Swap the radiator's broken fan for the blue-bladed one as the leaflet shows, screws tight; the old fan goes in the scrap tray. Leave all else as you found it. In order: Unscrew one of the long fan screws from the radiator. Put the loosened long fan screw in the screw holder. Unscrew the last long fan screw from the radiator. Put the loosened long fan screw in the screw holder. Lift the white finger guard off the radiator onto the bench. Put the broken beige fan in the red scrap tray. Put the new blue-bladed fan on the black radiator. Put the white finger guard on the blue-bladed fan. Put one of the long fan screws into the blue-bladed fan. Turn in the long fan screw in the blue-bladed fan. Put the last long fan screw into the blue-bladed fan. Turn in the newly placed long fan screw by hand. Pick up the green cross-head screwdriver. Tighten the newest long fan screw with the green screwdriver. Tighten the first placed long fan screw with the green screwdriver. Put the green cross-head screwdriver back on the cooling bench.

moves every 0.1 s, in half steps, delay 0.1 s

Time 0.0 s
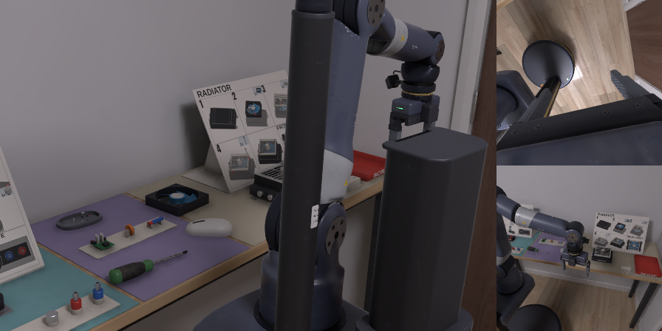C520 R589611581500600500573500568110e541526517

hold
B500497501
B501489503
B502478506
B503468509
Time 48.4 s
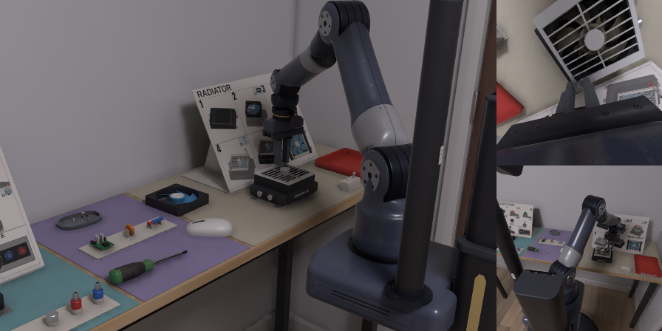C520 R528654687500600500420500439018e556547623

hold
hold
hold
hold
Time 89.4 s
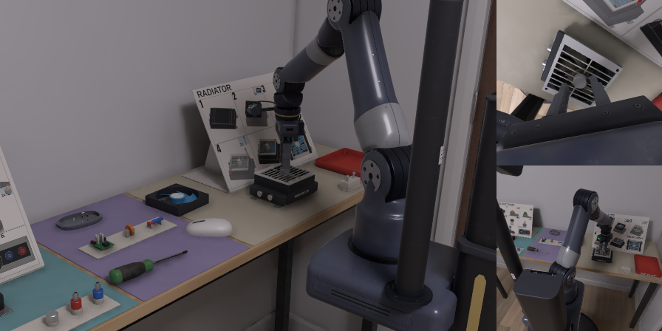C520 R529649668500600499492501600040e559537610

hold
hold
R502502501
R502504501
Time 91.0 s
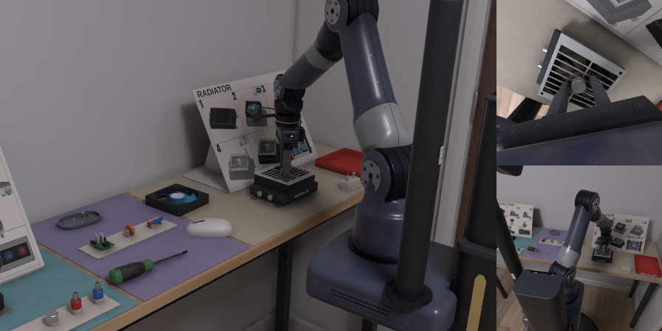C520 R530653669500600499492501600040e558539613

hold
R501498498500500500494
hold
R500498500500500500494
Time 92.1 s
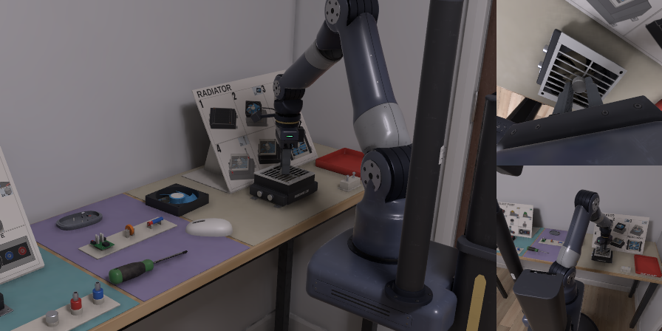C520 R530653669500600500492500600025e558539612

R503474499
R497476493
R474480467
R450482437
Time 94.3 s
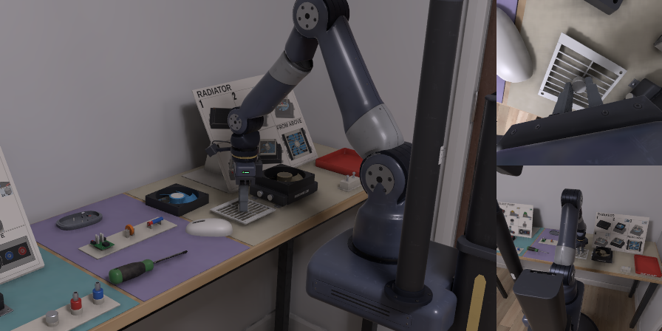C520 R502666634500600500492500600025e540540601

R502504501
R500506500
R500508500
R501508498
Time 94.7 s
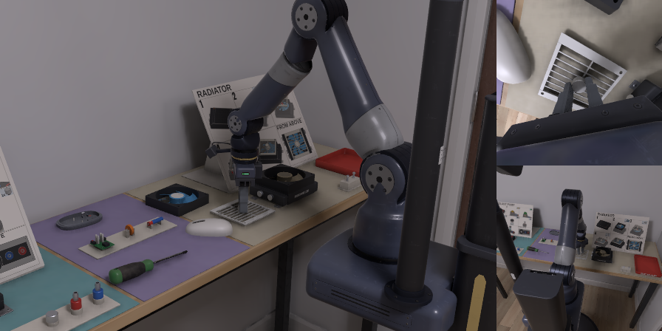C520 R502668634500600500492500600025e539541602

R503498499
hold
hold
R500500500
hold
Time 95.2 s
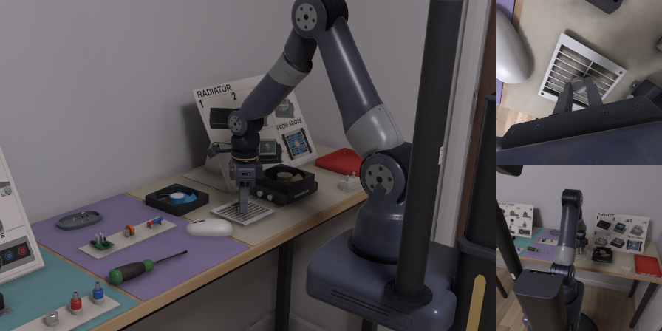C520 R502668634500600500492500600025e540541602

hold
R503498499500500500515
hold
hold
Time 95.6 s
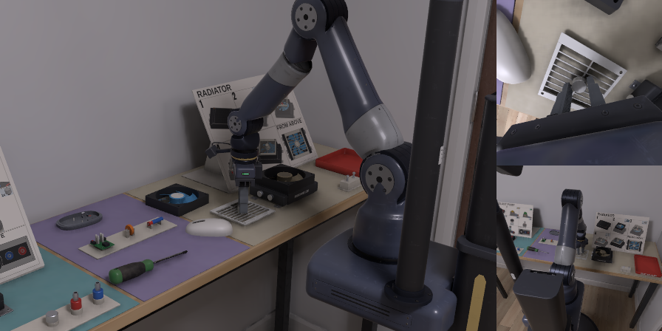C520 R502667634500600500492500600034e539541602

hold
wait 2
R500486500
R502470501500504500512
R510444511500520500500
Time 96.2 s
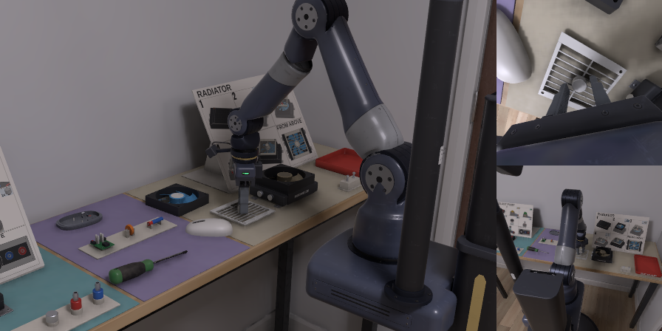C520 R502666634500600500493500600040e540540602

R522428526500538500500
R538438545500546500500
R550460560500546500500
R558480570500542500500
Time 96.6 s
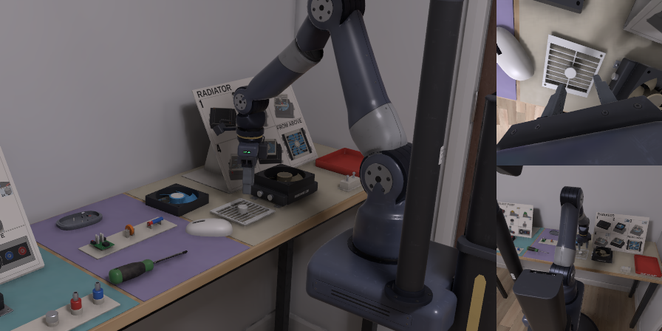C520 R506654640500600500516500599052e548535598

R560492574500540500500
R561500572500538500500
R559500571501536498500
R558500572501536498500
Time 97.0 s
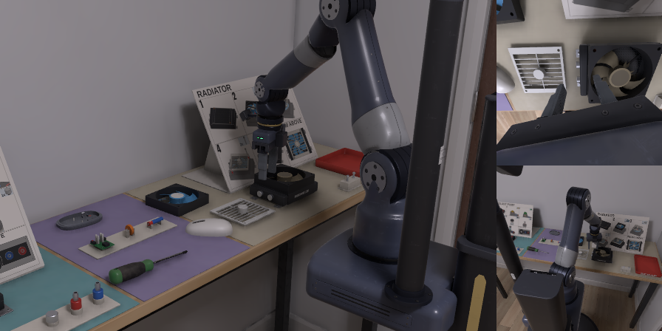C520 R519651655499600499546501589052e554536604

R556500569501534498500
R535506541500522500500
R512512515
R500510500
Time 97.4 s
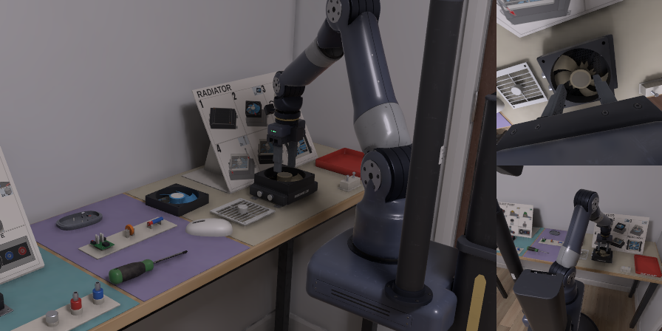C520 R530652668500600499565501576052e558538612

hold
hold
hold
R501500498
R501504498
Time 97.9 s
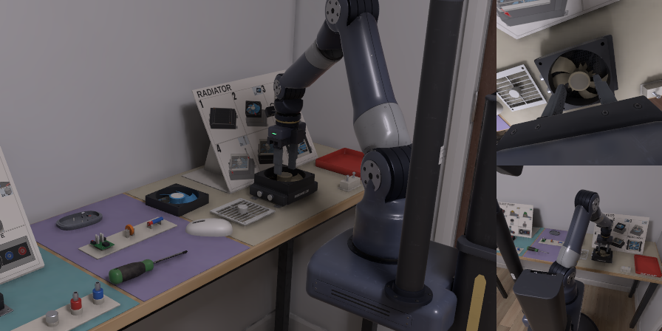C520 R530653669500600500565500576052e558539612

R501506498
R500504500
R502506501
R502508501
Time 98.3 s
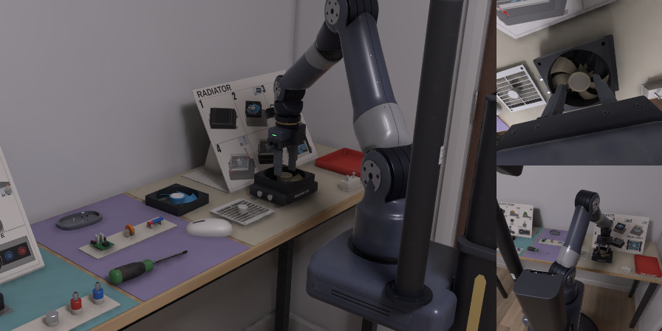C520 R530654668500600499565500576052e558539613

R501510498
R501510498
R501508498
hold
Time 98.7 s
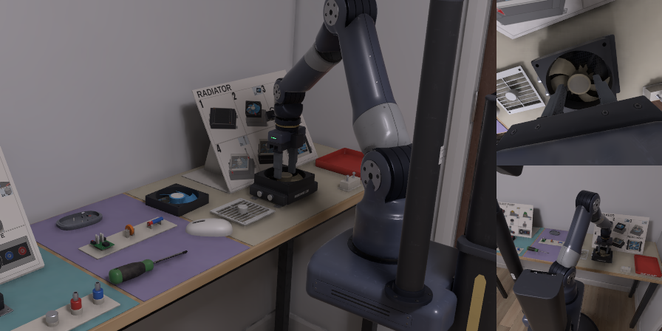C520 R530656669500600499565500576052e557540614

R500500500
hold
hold
R501498498502500501493
hold
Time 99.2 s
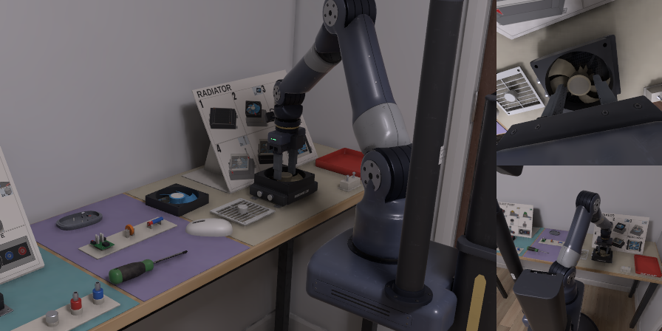C520 R530657669500600500565500576052e557540614

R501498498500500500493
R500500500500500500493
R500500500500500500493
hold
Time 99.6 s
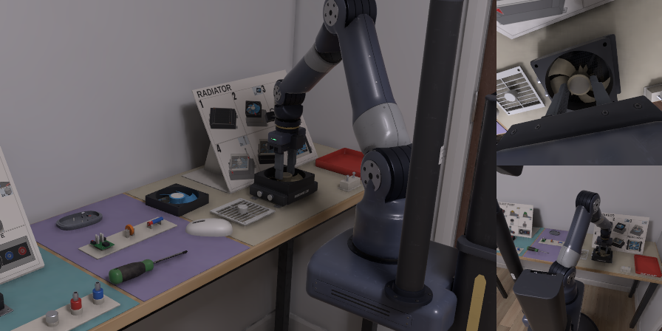C520 R530657668500600500565500576041e557540614

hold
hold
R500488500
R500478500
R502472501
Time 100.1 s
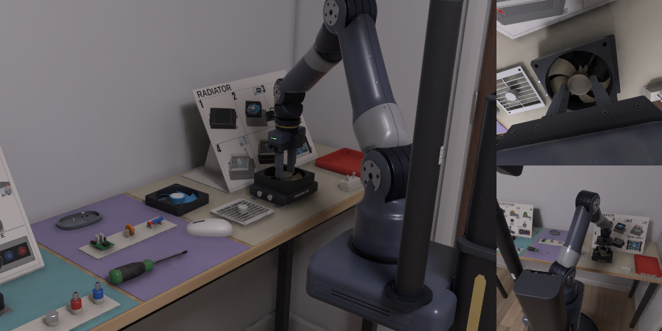C520 R530656669500600500565500576041e557540614

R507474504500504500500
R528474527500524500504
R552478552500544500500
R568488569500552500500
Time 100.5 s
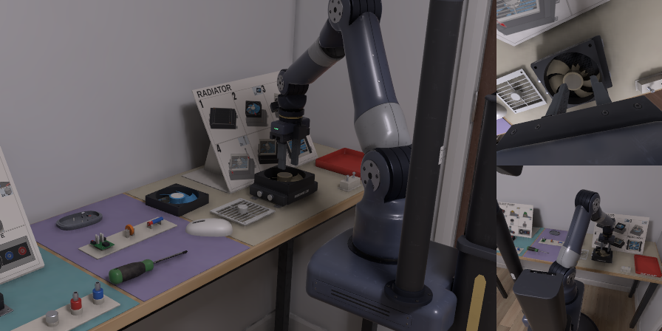C520 R534650673500600500574500567041e559538612

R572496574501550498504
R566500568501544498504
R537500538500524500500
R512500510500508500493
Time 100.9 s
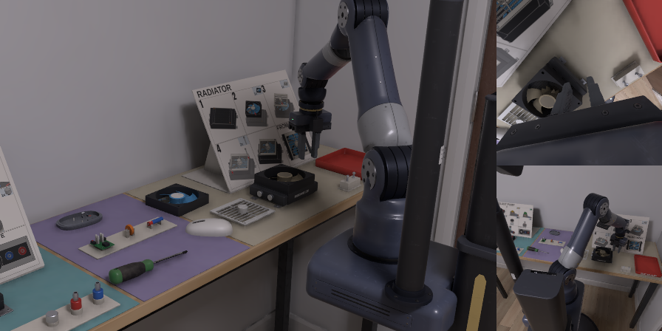C520 R548649687500600500592500539030e565542620

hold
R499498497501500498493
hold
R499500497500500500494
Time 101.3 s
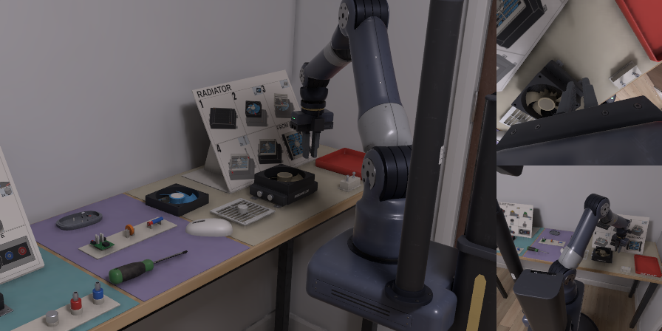C520 R548649688500600500593500537015e566542621

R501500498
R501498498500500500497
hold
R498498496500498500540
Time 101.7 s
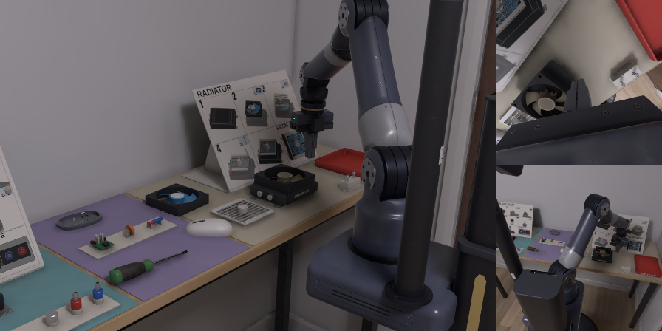C520 R548649687500600500593500537000e566542621

R479500477500484500540
R456500453500470500540
R445498441502462501540
R444500439500458500534
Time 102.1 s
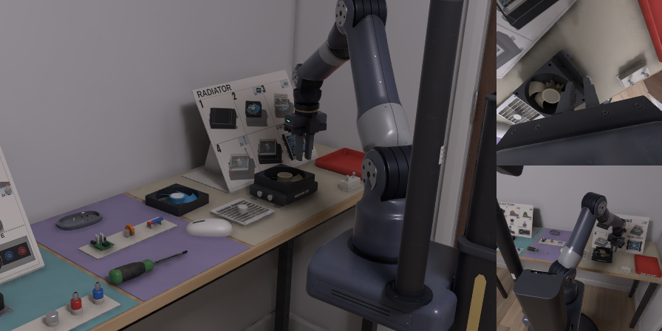C520 R542649681500600500586500551023e564541618

R447506442500456500500
R449512446499458502500
R468516465499472502500
R490516486
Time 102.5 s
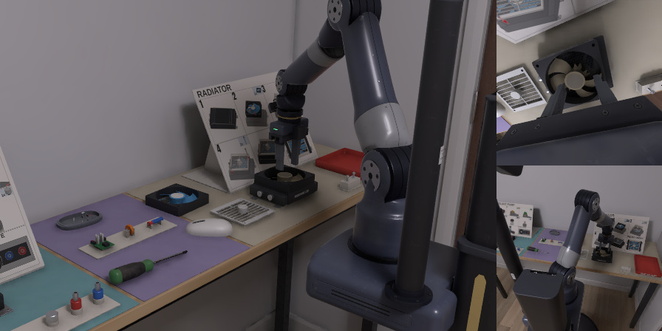C520 R530651669500600500566500575052e559538612

R499512497
hold
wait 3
R503502499
R503504499
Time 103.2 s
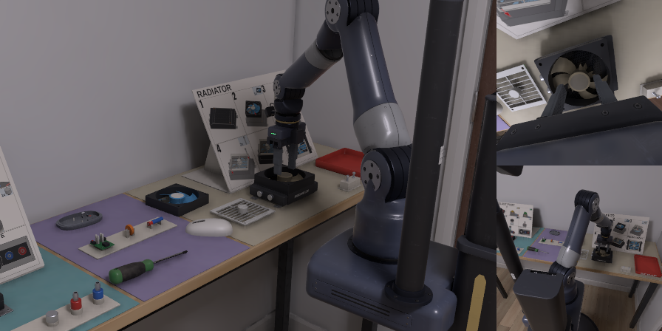C520 R530653669500600500565500576052e558539612

R501506498
R501506498
R501508498
R501510498
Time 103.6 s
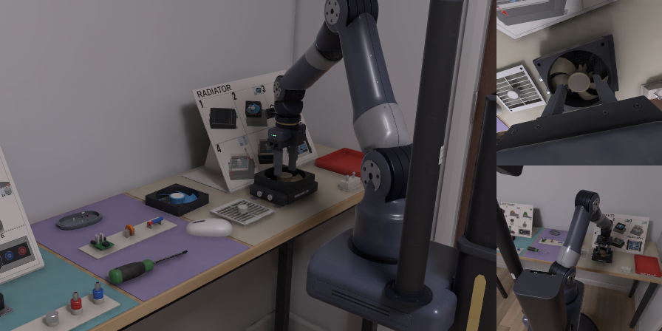C520 R530654668500600500565500576052e557539613

R501510498
R501508498
hold
hold
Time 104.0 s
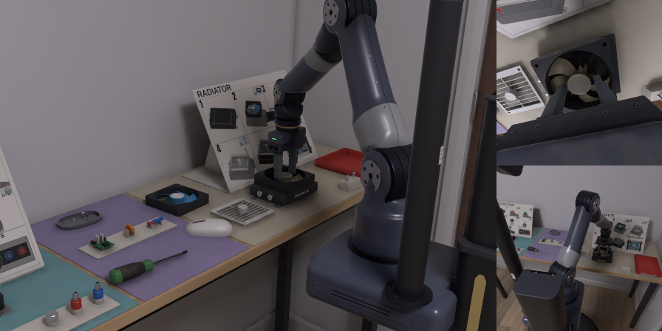C520 R530657668500600500565500576052e557540614

hold
R500498500500500500460
R500498500500500500460
R502500501500500500460
R503500499500500500460
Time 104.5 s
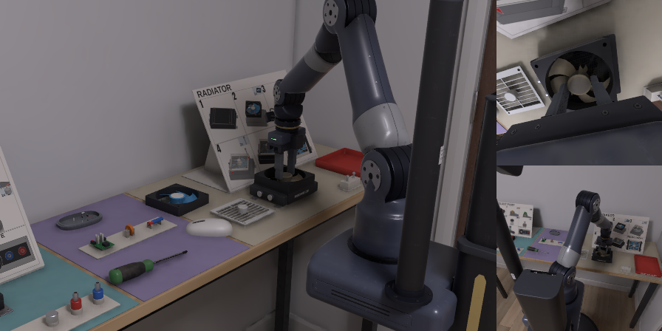C520 R530657668500600500565500576041e557540614

R501500498502500501490
R501500498502500501490
R501500498500500500490
hold
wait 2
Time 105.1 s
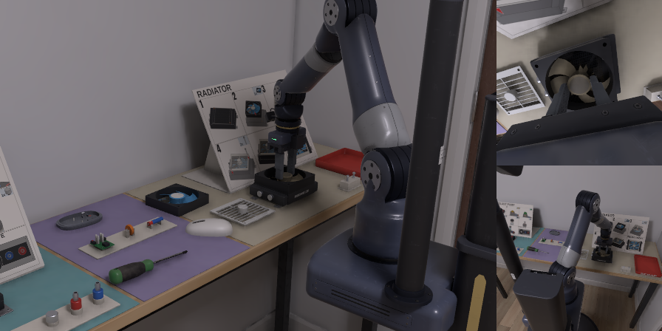C520 R530657668500600500565500576041e557540614

hold
R500490500
R500478500
R502472501
R501474498
R501482498
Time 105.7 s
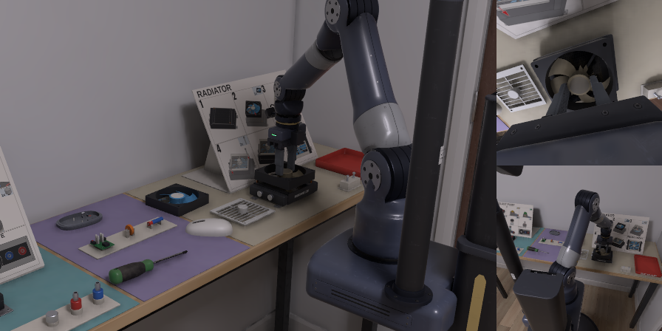C520 R530653668500600500565500576041e558539612

hold
hold
hold
R528490530501522498500
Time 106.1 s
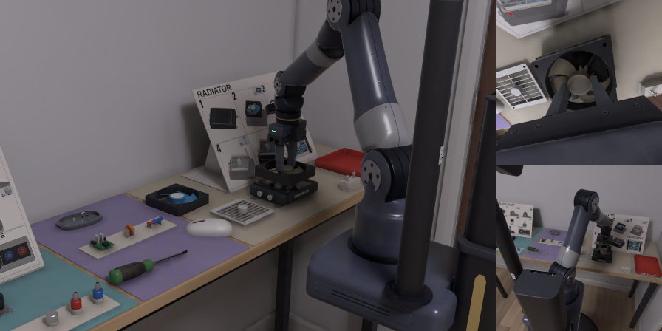C520 R530651668500600500565500576041e558538611

R557482560501546498500
R572486574500554500500
R572494574500552500500
R572498574500548500500
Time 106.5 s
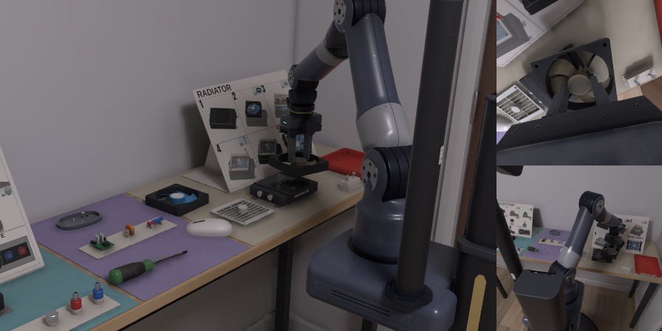C520 R542649681500600500585500552041e562540616

R572498574502548501500
R572498574503550499500
R572498574501550498500
R572498574500548500500
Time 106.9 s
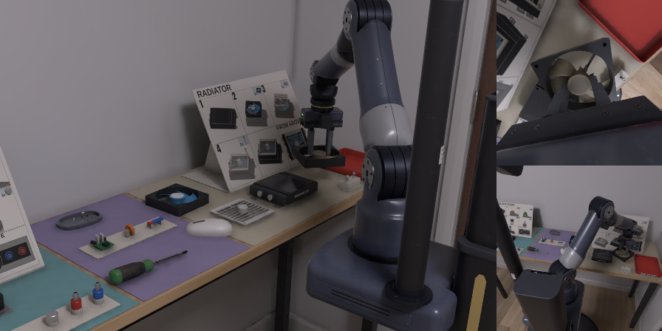C520 R557649697500600500599500517041e569545625

R572498574500548500500
R572498574501550498500
R572500574501550498500
R572502574503550499500
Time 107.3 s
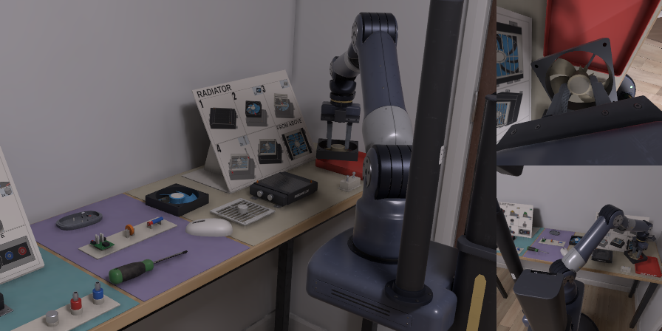C520 R573649713500600500598500480041e576554635

R568510569502552501500
R555536556500556500500
R541560540501556498500
R520546520501534498500
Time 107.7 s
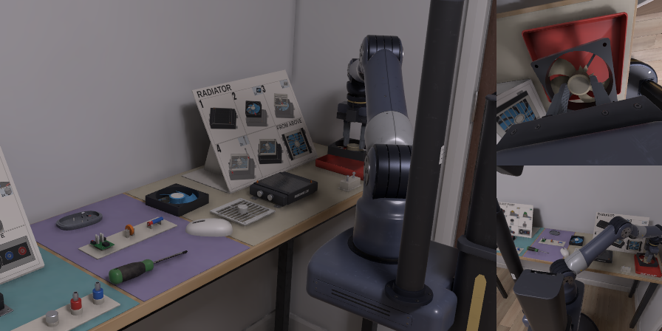C520 R586655727500600499582500442041e583569646

R504514505503512499500
hold
hold
hold
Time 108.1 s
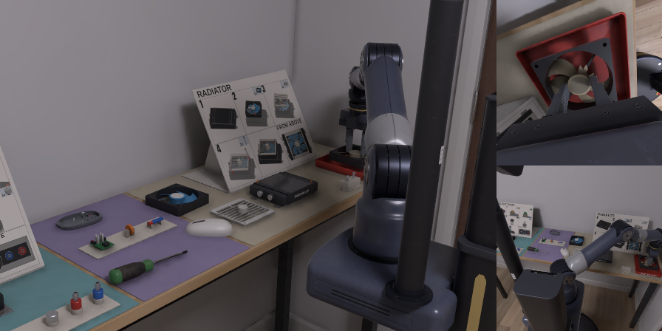C520 R588659729500600500575500434041e584574648

hold
R499496497
hold
R499496497
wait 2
R498500499
R498504499
R499508497
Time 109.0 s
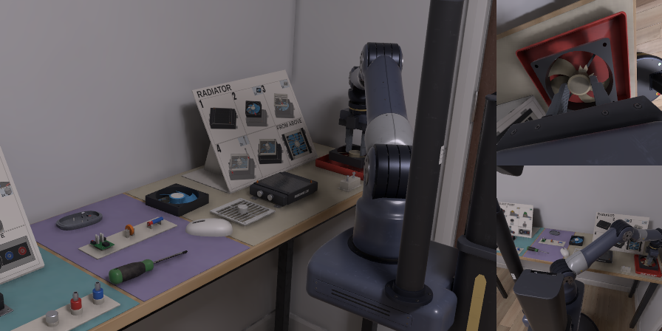C520 R588659729500600500575500434041e584574648

R501508498
R501508498
R499506497
R499506497
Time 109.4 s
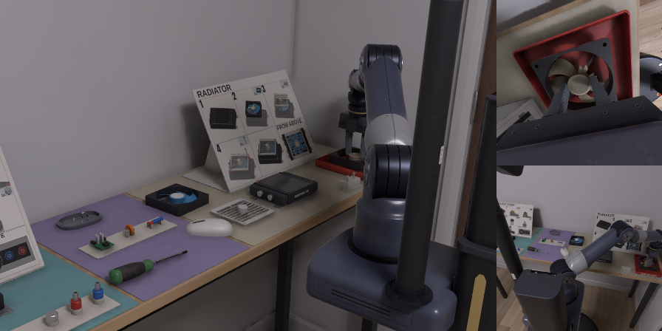C520 R588661729500600501575500434041e584575649

R499506497
R501508498
R501508498
R499508497
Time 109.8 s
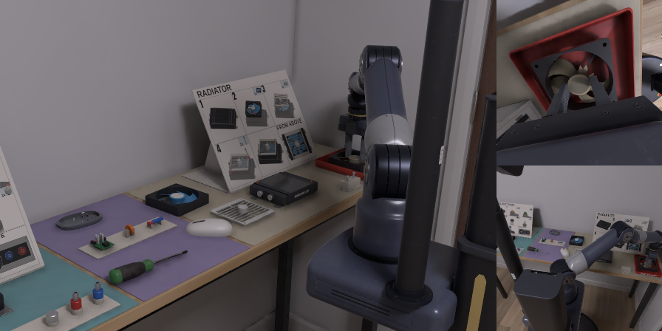C520 R588663729500600500575500434041e584576649

R499506497
R499506497
R499496497
hold
hold
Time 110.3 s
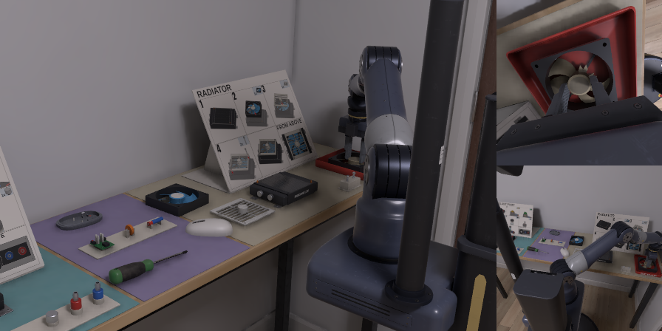C520 R588664729500600501575500434041e584576649

R501498498
hold
hold
R499498497500500500511
hold
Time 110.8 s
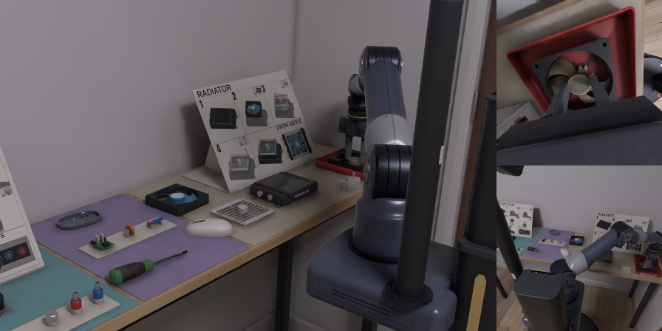C520 R588664729500600501575500434041e584576649

hold
hold
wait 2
R501484498
R498468496500498500500
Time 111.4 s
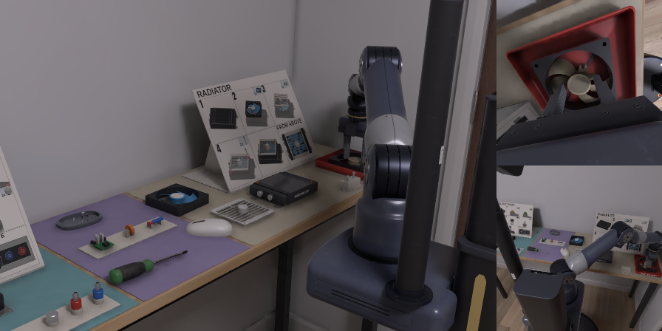C520 R588664729500600500575500434052e584576649

R477448483500484500500
R453438466500470500500
R432452450500464500500
R422476441500466500500
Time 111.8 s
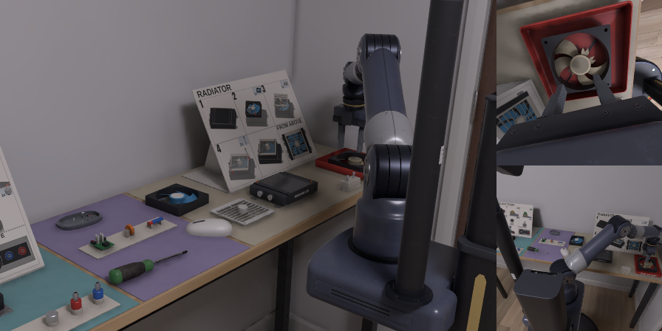C520 R581653724500600501584500446052e581568645

R414490438500470500500
R414496438500472500500
R415498439499470502500
R415498436499470502500
